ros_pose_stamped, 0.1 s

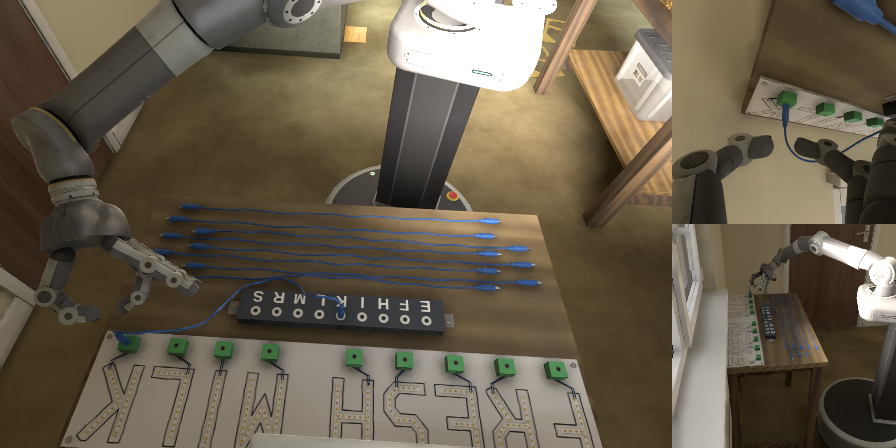R 797 -337 83, 62 49 -61, -63 77 -3, 23, tips 0 -24 158, 30 122 160, 0 22 160, -30 124 157. Base. Camera 892 53 645, -54 -19 -82, -35 94 2
pose: {position: {x: 0.7971, y: -0.3370, z: 0.0832}, orientation: {x: -0.308, y: 0.843, z: 0.137, w: 0.420}}
gripper: {position: 0.0233}
thumb: {thumb_x: 0.0000, thumb_y: -0.0243, thumb_z: 0.1577}
index: {index_x: 0.0303, index_y: 0.1219, index_z: 0.1596}
middle: {middle_x: 0.0000, middle_y: 0.0223, middle_z: 0.1600}
ring: {ring_x: -0.0303, ring_y: 0.1243, ring_z: 0.1572}
base: {forward: 0.0000, left: 0.0000, turn_left: 0.000}

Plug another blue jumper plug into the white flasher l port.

pose: {position: {x: 0.7885, y: -0.3408, z: 0.1060}, orientation: {x: -0.310, y: 0.842, z: 0.142, w: 0.417}}
gripper: {position: 0.0229}
thumb: {thumb_x: 0.0000, thumb_y: -0.0236, thumb_z: 0.1579}
index: {index_x: 0.0303, index_y: 0.1249, index_z: 0.1566}
middle: {middle_x: 0.0000, middle_y: 0.0218, middle_z: 0.1601}
ring: {ring_x: -0.0303, ring_y: 0.1249, ring_z: 0.1564}
